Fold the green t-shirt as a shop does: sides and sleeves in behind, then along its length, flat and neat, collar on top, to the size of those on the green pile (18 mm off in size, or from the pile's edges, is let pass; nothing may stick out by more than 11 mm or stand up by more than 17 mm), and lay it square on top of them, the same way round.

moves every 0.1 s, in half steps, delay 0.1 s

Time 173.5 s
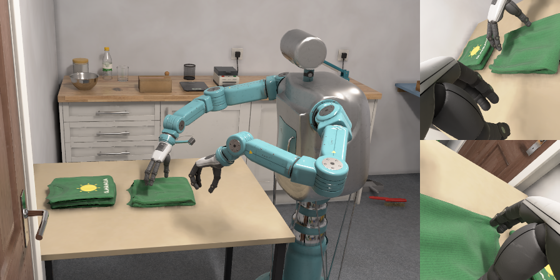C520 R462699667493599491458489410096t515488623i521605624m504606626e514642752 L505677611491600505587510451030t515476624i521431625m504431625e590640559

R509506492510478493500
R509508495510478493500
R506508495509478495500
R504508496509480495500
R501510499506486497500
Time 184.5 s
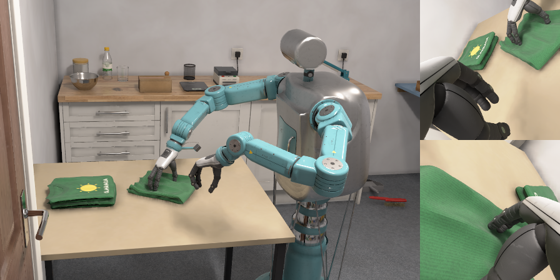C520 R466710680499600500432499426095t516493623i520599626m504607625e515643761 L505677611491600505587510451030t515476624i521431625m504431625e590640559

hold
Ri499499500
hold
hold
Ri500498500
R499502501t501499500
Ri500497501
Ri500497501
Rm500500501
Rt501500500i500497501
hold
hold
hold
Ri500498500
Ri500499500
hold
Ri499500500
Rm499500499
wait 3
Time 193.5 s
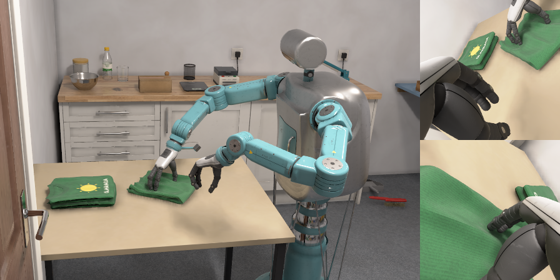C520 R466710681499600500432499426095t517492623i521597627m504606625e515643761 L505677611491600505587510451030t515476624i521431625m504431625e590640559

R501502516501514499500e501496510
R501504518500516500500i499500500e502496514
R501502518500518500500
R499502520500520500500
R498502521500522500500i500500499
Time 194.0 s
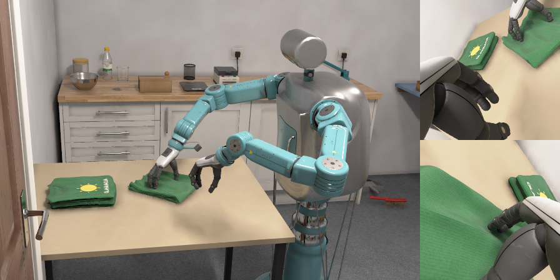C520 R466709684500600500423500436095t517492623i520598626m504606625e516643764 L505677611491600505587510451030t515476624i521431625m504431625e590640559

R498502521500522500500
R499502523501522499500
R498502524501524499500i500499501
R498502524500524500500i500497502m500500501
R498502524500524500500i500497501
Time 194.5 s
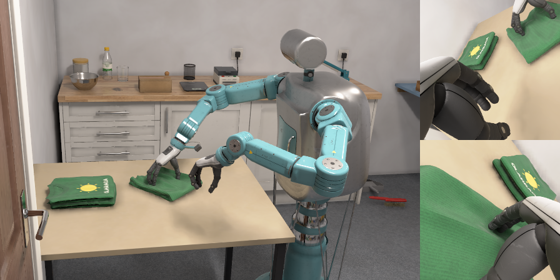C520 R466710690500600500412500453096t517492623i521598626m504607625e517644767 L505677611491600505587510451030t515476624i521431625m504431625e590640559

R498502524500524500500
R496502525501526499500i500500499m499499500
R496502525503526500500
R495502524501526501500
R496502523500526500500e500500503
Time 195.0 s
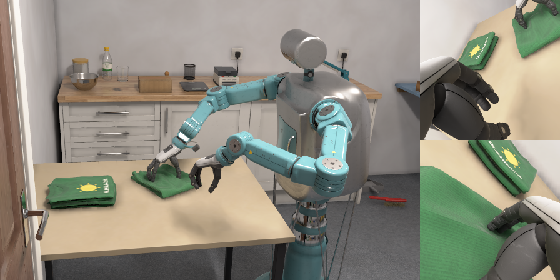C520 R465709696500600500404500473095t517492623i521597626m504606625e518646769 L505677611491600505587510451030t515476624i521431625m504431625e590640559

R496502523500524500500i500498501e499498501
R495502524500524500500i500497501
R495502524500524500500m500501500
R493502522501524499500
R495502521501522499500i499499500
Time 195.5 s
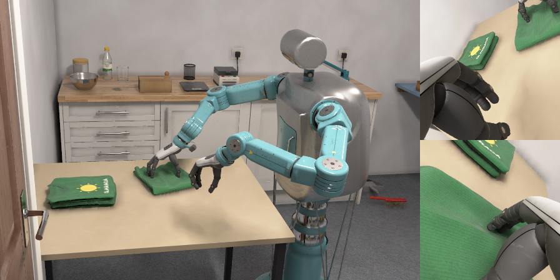C520 R464709702499600500400499495095t517492623i521596626m504606625e518646770 L505677611491600505587510451030t515476624i521431625m504431625e590640559

R494502520500522500500
R496504520500522500500
R495504518500520500500
R495502518501518499500
R494502517501518499500t500501500m501500500
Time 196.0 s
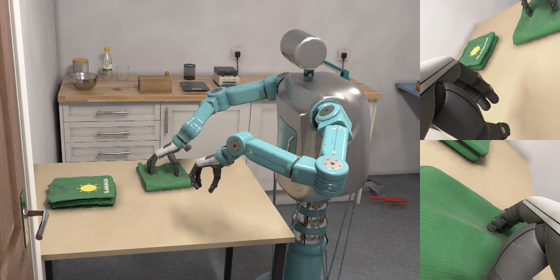C520 R463710707499600500401499513095t517491623i521596626m504606625e518647769 L505677611491600505587510451030t515476624i521431625m504431625e590640559

R495502515500518500500
R497502511500514500500
R498502507
R500500503m500501499
R500492500
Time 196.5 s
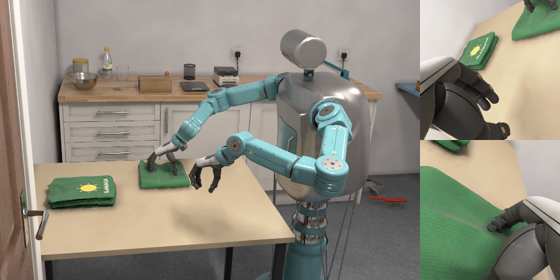C520 R462709710500600500403500524094t517492623i521596626m505606625e518647769 L505677611491600505587510451030t515476624i521431625m504431625e590640559

R500480500
R500466500i500499500m499500500e496478504
R500452500t498497501i500505500e494470505
R499438499t498496501i501509499
R499432499i501509498
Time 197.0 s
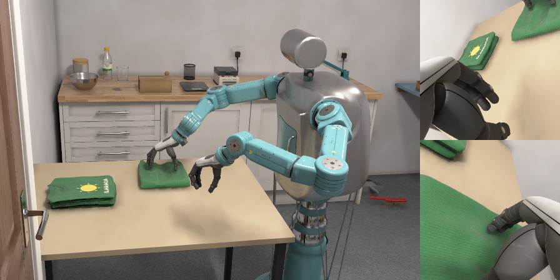C520 R462701710500600500403500524096t516490623i520599626m504607625e517642770 L505677611491600505587510451030t515476624i521431625m504431625e590640559

R500428500
R500434500t500499500i500503499
R500448500 L500500500
R500466500
hold
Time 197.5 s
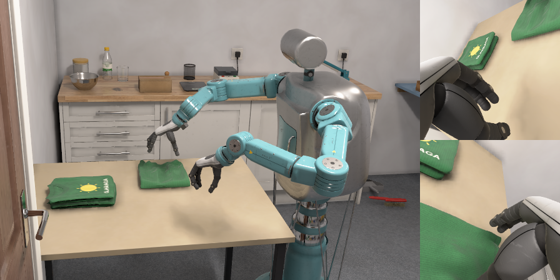C520 R462686710500600500403500524096t515487623i521606624m504607625e516636772 L505677611491600505587510451030t515476624i521431625m504431625e590640559

hold
hold
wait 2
R500500500 B498496501
B496487504
B493477507
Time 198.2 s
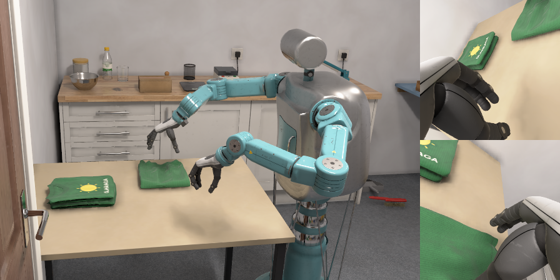C520 R462684710500600500403500524096t515488623i521606624m504607625e516636773 L505677611491599505587510452030t515476624i521431625m504431625e591640561

B490467510
B487458512
B485451514
B484445516
B483440518
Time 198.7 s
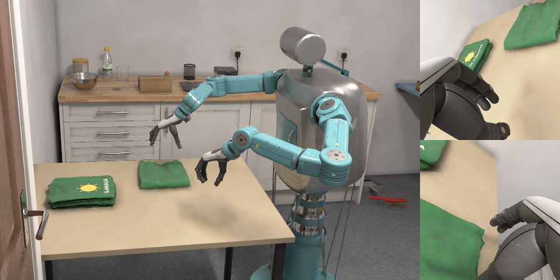C520 R464684726500600500402500520096t515488623i521606624m504607625e515636793 L511677629491599504589510456030t515476624i521431625m504431625e600640585

B482437519
B481436519
B481436519
B482438518
B483441517
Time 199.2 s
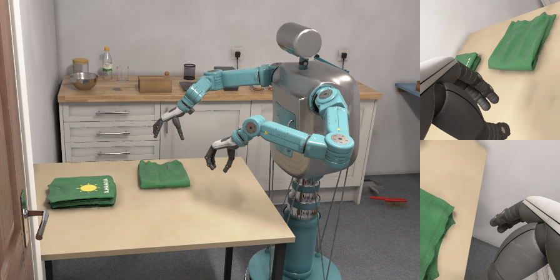C520 R465684751500600500401500513096t515488623i521606624m504607625e511636821 L519677658491599504592510462030t515476624i521431625m504431625e611640620

B484445516
B486451515
B488459513
B490467510
B492476507
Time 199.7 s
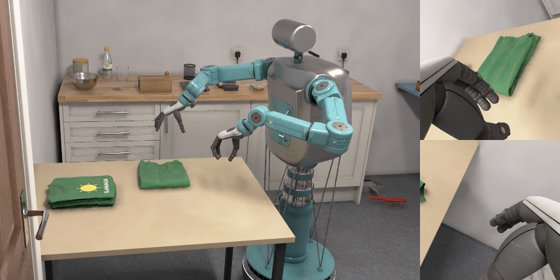C520 R465684771500600500400500507096t515488623i521606624m504607625e507636842 L524677681491600503594510467030t515476624i521431625m504431625e618640646

B496486504
B499495502
B501496506
B501490515
B502481525
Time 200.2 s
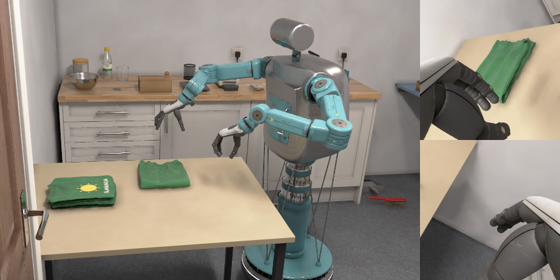C520 R464684773500600500400500505096t515488623i521606624m504607625e505636844 L525677684490599503595510469030t515476624i521431625m504431625e620640651

B503473535
B504467544
B505462551
B507457558
B508452565
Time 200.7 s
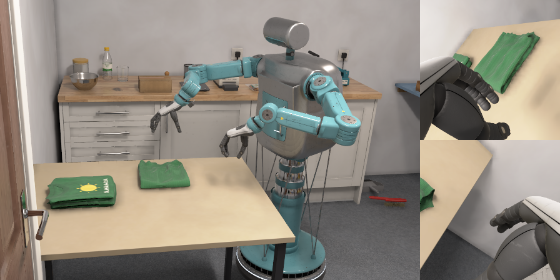C520 R460684764500600500401500489096t515488623i521606624m504607625e487636839 L534677685490599501598510485030t515476624i521431625m504431625e634640669

B509448570
B509445574
B510444578
B510442580
B510441580
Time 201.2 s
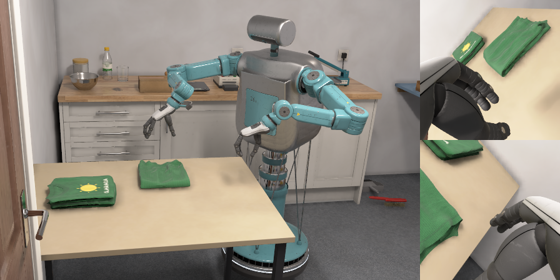C520 R455684745500600500407500462096t515488623i521606624m504607625e460636825 L548677690490599499599510512030t515476624i521431625m504431625e649640703

B510441580
B510443578
B510445576
B509448572
B508451567
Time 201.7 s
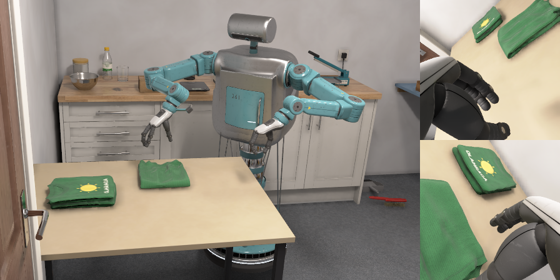C520 R456684724500600500423500436096t515488623i521606624m504607625e437636802 L561677699491599496591510541030t515476624i521431625m504431625e654640741

B507455560
B506460554
B505466546
B504473538
B503479529
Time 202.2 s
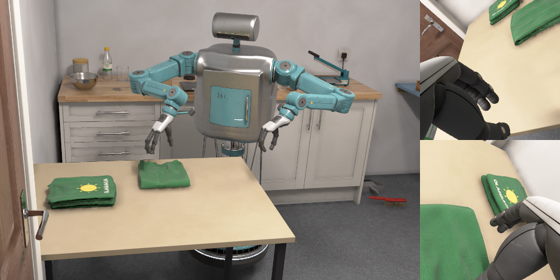C520 R460684711500600500438500422096t515488623i521606624m504607625e427636784 L568677708492599494580510559030t515476624i521431625m504431625e651640766

B502486519
B501493509
B501496504
B503491505
B507482510
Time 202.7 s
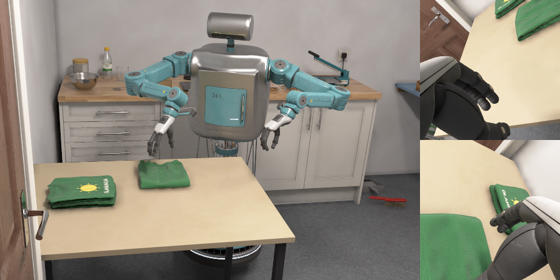C520 R462684707500600500442500419096t515488623i521606624m504607625e424636780 L570677710492599494577510563030t515476624i521431625m504431625e649640771

B512471516
B516462522
B519455526
B521450529
B524445532
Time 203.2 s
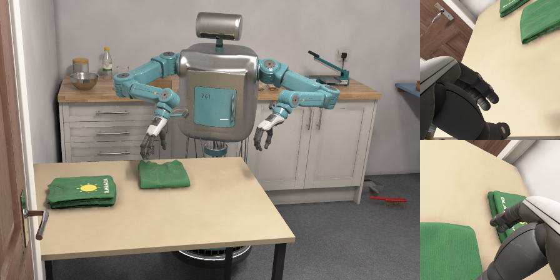C520 R452684698500600500448500415096t515488623i521606624m504607625e407636766 L560677709493599493572510569030t515476624i521431625m504431625e632640776

B526441534
B527438535
B527438536
B526439536
B525441534
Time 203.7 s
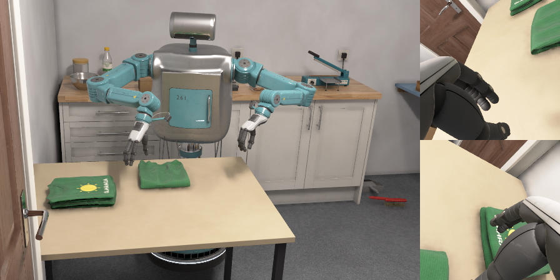C520 R437684680500600500460500408096t515488623i521606624m504607625e384636740 L542677705494599492562510577030t515476624i521431625m504431625e605640781

B524444532
B522449529
B520456526
B516463522
B512471517
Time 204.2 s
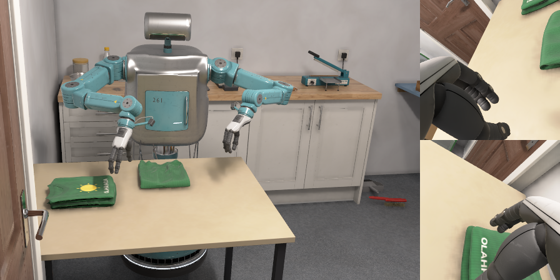C520 R427684662500600500470500404096t515488623i521606624m504607625e368636718 L528677699495600492553510584030t515476624i521431625m504431625e584640782

B508479512
B505489507
hold
hold
hold
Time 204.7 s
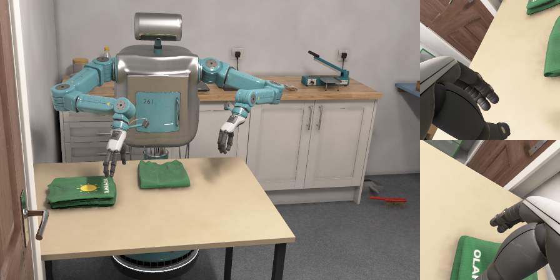C520 R425684658500600500474500404096t515488623i521606624m504607625e365636713 L525677697495600491551510586030t515476624i521431625m504431625e579640782

hold
hold
hold
hold
R503502503501498499500t500506501i500495501m500494500 L493504498501496501500t500505500i500495500m500495500
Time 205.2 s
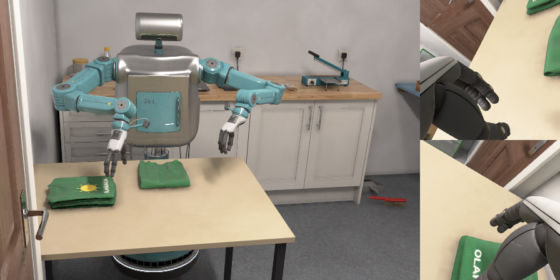C520 R425684658500600500473500404096t515488623i521606624m504607625e365636713 L525677698495600491551510586030t515476624i521431625m504431625e579640782

R507506507503496497500t500512501i500490501m500488500 L487508495504492502500t500510500i500490500m500490500
R511508509504494496500t500513501i500488500m500487500 L480510494507490502500
R512508510504492496500t500511501i500488500m500487501 L480512494507490502500
R512508510504492496500i500488500m500487500 L478514493507488502500
R514510512504490496500i500487500m500488500 L476516492507486502500
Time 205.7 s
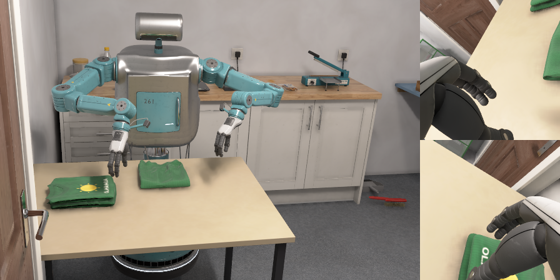C520 R428686660503600503479504402069t516504626i521588625m504588625e364637714 L521680696494600496543506590049t515485624i521421626m504421625e577642778

R515512513506490495500t499502498i500495500m500495500 L472516490508486503500
R516512515507490493500t500507499i500496500m500496500 L472516490508486503500
R516512515507490493500t500510499i500498500m500497500 L471518492508484503500
R518512516506488495500t500501500i500496500 L469520490508482503500
R518514516507488493500t500509499i500491499m500495499 L468520489511482503500
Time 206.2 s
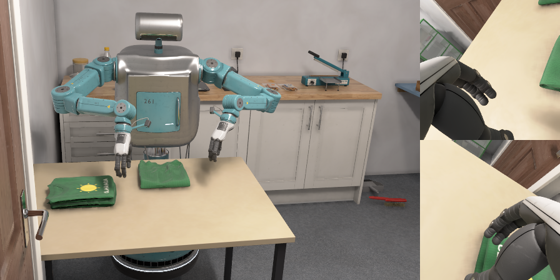C520 R432689664507599509489510401054t515511624i521579625m504580625e364639714 L513684694491600503530500595050t515486624i521421626m504421625e572647770

R519514518507488493500t500501500i500499500m501500500 L468520489511482503500
R519516518507488493500t500510500i500497500m500498500 L465520489511482503500
R520516519509486495500t500500501i500505501m500502501 L464522490510482505500
R521514516507488493500t500499500 L465520489510482505500
R521514516507488493500i500503500 L465522489511482503500
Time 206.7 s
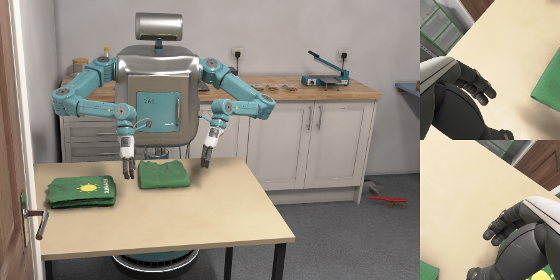C520 R438693669511598517501517401048t515516625i521578626m504579625e364642715 L504690692486598511514491599050t515486624i521421626m504421625e565652762

R521514516509488492500 L466522490510482502500
R519514518509486492500 L466520490510482502500
R519514518507488493500 L468520489510482505500
R518514516506488495500 L468518489510482505500
R519514515506488495500 L471520492508482503500
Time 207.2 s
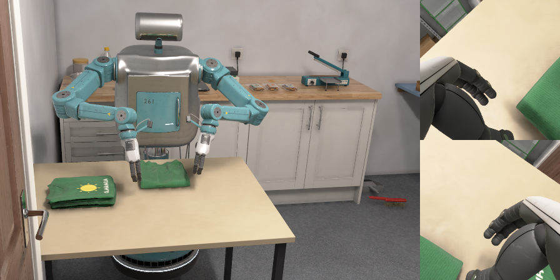C520 R443697674515596525513523404050t515514624i521579625m504579626e365644715 L495695689481597518498481598050t515486624i521421626m504421625e556656755

R518512513507490493500 L471518492508484503500
R516512515507490493500e504502499 L473518492508486503500
R515512513506490495500 L475516491508486503500
R514510512504492496500 L478514493507488502500
R512508510504494496500 L479512495507488502500
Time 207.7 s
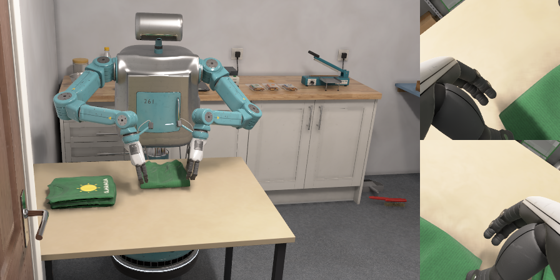C520 R447700677517593532523528407050t515514624i521579625m504579626e366646715 L488699687476594522486474595050t515486624i521421626m504421625e549659750

R511508509504494496500 L482512495504490502500
R510508507503494497500 L485510495504492502500
L489506497
R501500501501498499500
hold
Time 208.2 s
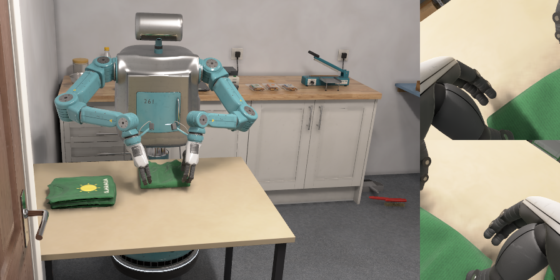C520 R449701679518592535527529408050t515514624i521579625m504579626e367647716 L485701687474593524481470594050t515486624i521421626m504421625e546660748

R500500500
hold
R500504500 L500504500e504494499
R500512503 L501512501
R500518503 L501518501
R500520503 L500522503
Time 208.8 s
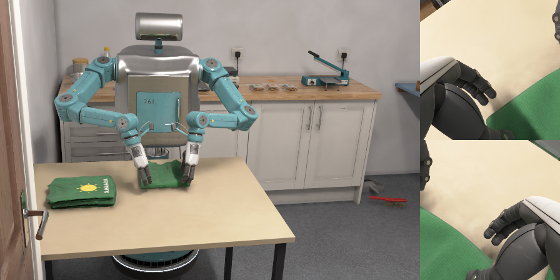C520 R449703679518592535527529408050t515514624i521579625m504579626e367648716 L485703687474593524481471594050t515486624i521421626m504421625e546660749

R500522503 L498520504
R498522504 L498520504
R498516504 L498516504500498500500
R498512504 L498514504
R500510503 L498510504
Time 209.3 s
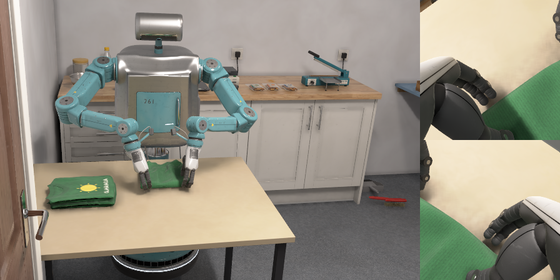C520 R449707680518592535527529408050t515514624i521579625m504579626e367650717 L484707688474593524480471593050t515486624i521421626m504421625e546662750

R500508503 L500506503
L501504501
hold
L500500500
hold
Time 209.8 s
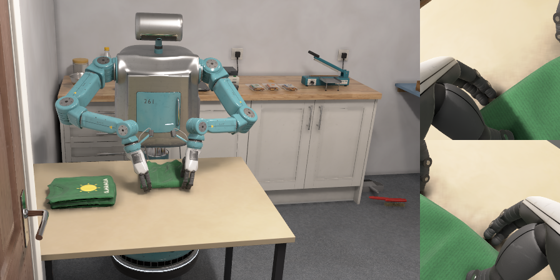C520 R449709681518592535527529408050t515514624i521579625m504579626e367651717 L484709688474593524480471593050t515486624i521421626m504421625e546663750

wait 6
R500500497510500505500t500506500i500495500m500495500 L500500497510500502500t500494500i500505500m500505500
R500500494520500506500t500511500i500489500m500489500 L502500493520500504500t500489500i500511500m500511500
R505498493522500507500t500504500i500498500m500499500 L502498493524500505500t500496500i500502500m500501500
R503498494521500505500t501512498i500493499m500496499 L500498494521500505500t501488498i500507499m500503499
R503498494520500506500t502521495i500487497m500493498 L500498494521500505500t502479495i499513497m500506498
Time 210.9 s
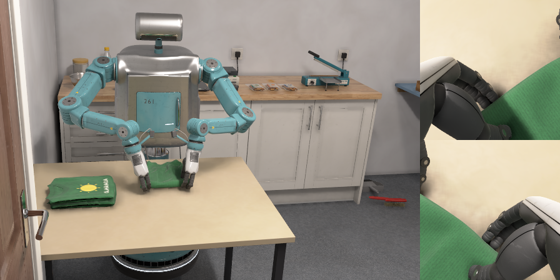C520 R449708680514588546526542413037t515521624i521573625m504574626e372649715 L484708688471589536481458589037t515478624i521427626m504426625e542661747

R502502496520500506500t502525493i500483496m500490497 L502502496521500505500t502475493i499517496m500510498
R503504494517500506500t501519494i499487497m500491498 L503502494518500505500t502481494i500513496m500509498
R502502496515500505500t500510497m500494499 L503502494514500503500t501490497i500508498m500507499
R500500497t500502500i500496499m500497500 L500502497510500502500t500497500i500505499m500503500
Rt499499501i500498500m500499501 Lt499501501i500502500m500501501
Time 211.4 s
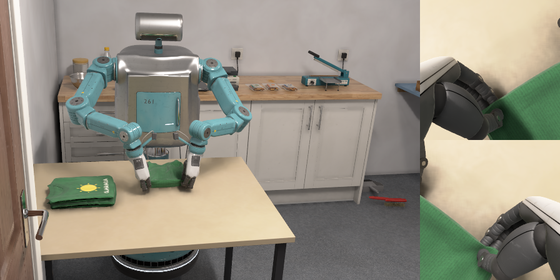C520 R449708680511580559524556421004t517542620i520560623m504562623e379649713 L485708687468581549483444581005t517458620i521440623m504437623e538659743

Rt499497502i500499501 Lt499503502
Rt499496502i500500501m500500501 Lt499504502i500501501
Rt499496502 Lt499504502i500500501
Rt500497501 Lt499503501m500501501
Rt500497501i500501500
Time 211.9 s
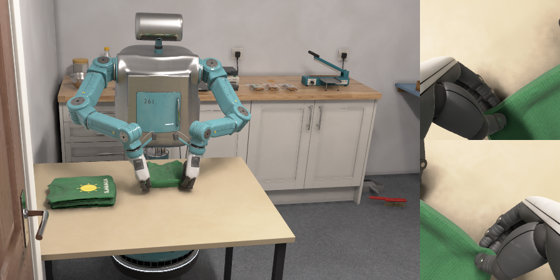C520 R449708679510580559523556421011t516536623i521560624m504562624e379649713 L485708687468580550483443581011t516465623i521439625m504437625e538659743

R500500500501500501500 Lt499502500
Rt500498501i500501501
Rt500498501i500501501m500500501 Lt499501501i500499501
Rt500502499i500498499m500499500 Lt500497500i500502500m500501500
R500502500t501509497i500494498m500496499 Lt501492498i500505498m500503499
Rt501514495i500491497m500494498 L500502500t501486495i500510497m500505498
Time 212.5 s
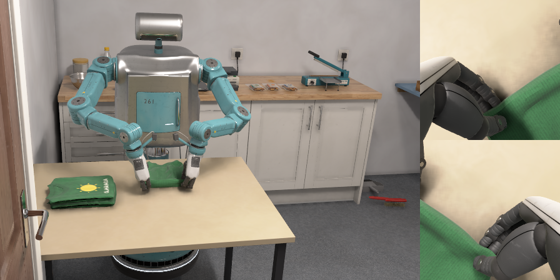C520 R449708679510579560523557421009t516536623i521559624m504561625e380649713 L485709687468580550483443581009t516464623i521441625m504439625e538659743

Lm500505498
hold
hold
Lt500491497
hold
Ri500494498 Lt500490497
Rt500509497 Li499507497m500504499
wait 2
Li500508497
R500498500m500497499 L500498500
R501492501499500499500 L500492500497500500500
R500484503496500498500 L500484503496500498500
